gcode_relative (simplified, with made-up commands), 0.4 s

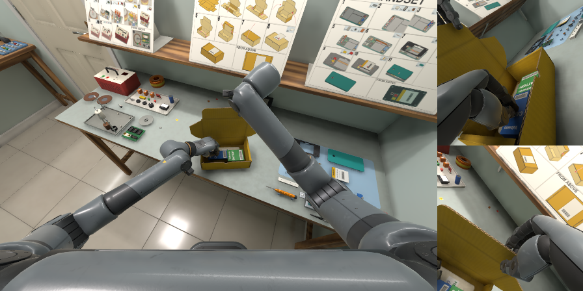R 597 -81 1037, 1 3 -100, 100 5 1, 12, tips 17 32 124, 25 61 124, 6 61 124, -14 58 121. L 526 18 838, 22 -31 -92, -51 77 -38, 0, tips 15 -48 120, 24 -51 125, 6 -51 124, -13 -52 121. Base. Head 0 54. Camera 120 1 1469, 58 0 -81, 0 -100 0

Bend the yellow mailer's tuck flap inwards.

T1 G91 G1 X0.0 Y0.0 Z0.0 A0.0 B0.0 C0.0 S0.0
T1 M100 (thumb) 0.1 4.9 0.0
T1 M100 (index) -0.5 -5.7 0.1
T1 M100 (middle) 0.0 -5.8 0.1
T1 M100 (ring) 0.3 -3.2 -0.8
